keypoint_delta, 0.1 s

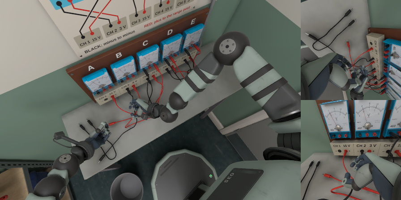R -98 679 216, -73 62 -28, -28 10 95, 11, tips 14 23 90, 14 57 91, 5 36 62, -8 34 55. L -172 595 144, 53 5 84, 7 -100 2, 11, tips 14 -23 90, 14 -56 91, 5 -36 62, -9 -34 56. Base. Camera 762, -1 93 38, 100 1 0

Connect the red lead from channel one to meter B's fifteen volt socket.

R447511476523532519524526510t499500500i500499500m500500500r500500500 L500500500500496500500505500t500500500i500499500m500500499r500500500 B500500500
